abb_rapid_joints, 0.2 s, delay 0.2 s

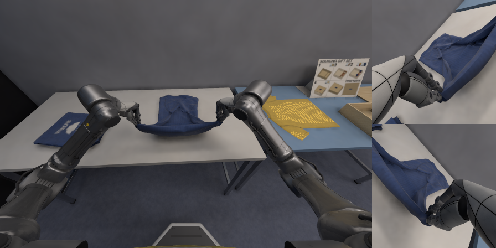R joints 33 32 -22 126 39 -98 26, 600 -173 198, 1 0 -100, 89 45 1, 0, tips 17 44 135, 26 55 136, 5 53 136, -11 51 131. L joints 28 43 -19 131 41 -96 33, 578 244 197, 0 0 -100, -95 31 0, 0, tips 17 -43 135, 26 -56 136, 4 -53 135, -12 -51 131. Torso joints 746. Base. Head 0 46. Camera 136 1 646, 69 0 -72, 0 -100 0
T_ROB_R: MoveAbsJ [33.2,32.0,-21.6,126.0,38.5,-98.5,25.7], vmax, fine, tool0;
T_ROB_R: g_MoveTo 0.0;
T_ROB_R: Set_thumb [17.3,43.7,134.8];
T_ROB_R: Set_index [26.0,55.1,136.0];
T_ROB_R: Set_middle [4.6,52.6,135.9];
T_ROB_R: Set_ring [-11.1,51.3,131.5];
T_ROB_L: MoveAbsJ [27.6,42.5,-18.8,131.1,41.0,-95.7,32.8], vmax, fine, tool0;
T_ROB_L: g_MoveTo 0.0;
T_ROB_L: Set_thumb [17.2,-43.0,134.8];
T_ROB_L: Set_index [26.5,-55.5,136.2];
T_ROB_L: Set_middle [4.4,-53.0,134.6];
T_ROB_L: Set_ring [-11.5,-51.3,131.3];
Set_torso [746.5];
Set_base [0.0,0.0,0.0];
Set_head [0.1,46.1];

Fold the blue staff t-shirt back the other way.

T_ROB_R: MoveAbsJ [26.8,33.7,-22.0,130.1,41.5,-94.1,18.9], vmax, fine, tool0;
T_ROB_R: Set_thumb [22.6,83.7,112.8];
T_ROB_R: Set_index [19.5,31.5,124.1];
T_ROB_R: Set_middle [5.5,39.6,128.3];
T_ROB_R: Set_ring [-11.1,51.8,131.4];
T_ROB_L: MoveAbsJ [20.6,43.8,-18.7,134.9,43.3,-90.2,26.0], vmax, fine, tool0;
T_ROB_L: Set_thumb [22.8,-83.4,113.3];
T_ROB_L: Set_index [19.0,-31.3,123.8];
T_ROB_L: Set_middle [5.8,-43.9,129.0];
T_ROB_L: Set_ring [-11.6,-51.7,131.2];
Set_base [-0.2,0.0,0.0];
Set_head [0.2,46.1];
